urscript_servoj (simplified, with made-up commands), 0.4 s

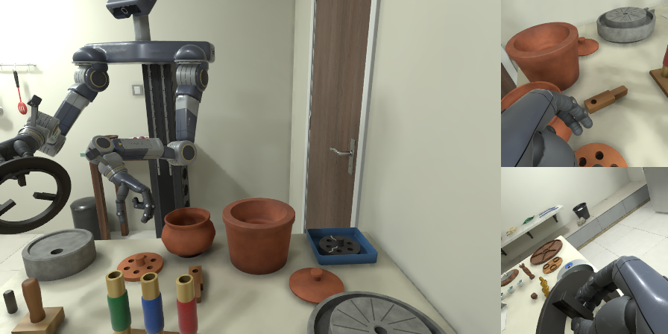R joints 29 42 -62 87 6 -43 105, 665 -48 1112, 52 73 -45, 82 -58 0, 6, tips 14 35 124, 23 56 125, 6 56 126, -10 43 56, -22 42 51. L joints -13 29 -21 72 -36 -104 133, 543 157 941, 46 9 -89, 18 -98 0, 44, tips 15 -17 125, 24 -76 125, 6 -76 125, -10 -40 66, -22 -39 60. Torso joints 705. Base. Camera 1283 577 1315, -95 -11 -28, -12 99 -1
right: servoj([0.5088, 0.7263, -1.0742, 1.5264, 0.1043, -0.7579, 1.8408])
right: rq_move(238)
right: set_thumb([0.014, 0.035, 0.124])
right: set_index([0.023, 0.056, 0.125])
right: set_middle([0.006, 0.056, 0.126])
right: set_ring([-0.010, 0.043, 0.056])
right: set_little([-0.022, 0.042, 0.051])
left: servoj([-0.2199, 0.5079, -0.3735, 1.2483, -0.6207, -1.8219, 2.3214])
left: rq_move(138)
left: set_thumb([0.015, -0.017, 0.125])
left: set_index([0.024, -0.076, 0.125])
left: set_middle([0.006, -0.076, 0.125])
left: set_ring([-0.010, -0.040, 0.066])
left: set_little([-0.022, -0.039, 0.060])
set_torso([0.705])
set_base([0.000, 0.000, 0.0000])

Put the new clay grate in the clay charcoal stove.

right: servoj([0.5113, 0.7277, -1.0745, 1.5327, 0.1071, -0.7635, 1.8390])
right: rq_move(255)
right: set_thumb([0.021, 0.060, 0.114])
right: set_index([0.021, 0.045, 0.120])
right: set_middle([0.005, 0.043, 0.118])
right: set_ring([-0.011, 0.043, 0.056])
right: set_little([-0.021, 0.041, 0.052])
left: servoj([-0.2335, 0.4590, -0.3632, 1.0757, -0.6177, -1.6446, 2.4653])
left: rq_move(139)
left: set_little([-0.021, -0.039, 0.060])
